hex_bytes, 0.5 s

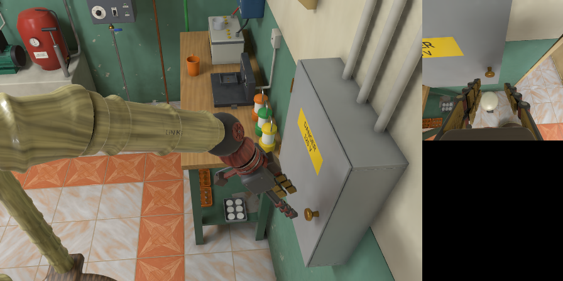R 170 656 446, 57 82 3, 5 0 -100, 52. Camera 2007, -1 71 70, 100 2 0

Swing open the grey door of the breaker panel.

868793BF082181B7D99A9
